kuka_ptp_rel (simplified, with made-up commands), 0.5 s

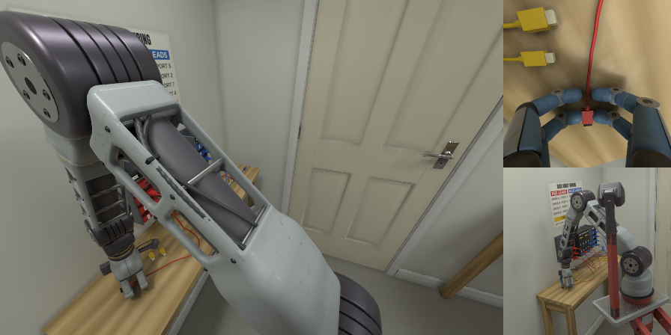R joints -24 41 115 10 23 -167, 734 216 818, 0 7 -100, -100 -3 0, 12, tips 18 -14 130, 18 14 130, -18 15 131, -18 -15 130. Torso joints 419. Base. Camera 276 132 1414, 65 -56 -51, -65 -76 0

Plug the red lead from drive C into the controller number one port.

PTP_REL {A1 0.30, A2 0.01, A3 0.07, A4 1.78, A5 -0.15, A6 -1.83}
GRIP(15.9)
SET_index({index_x 0.0, index_y 1.2, index_z 0.7})
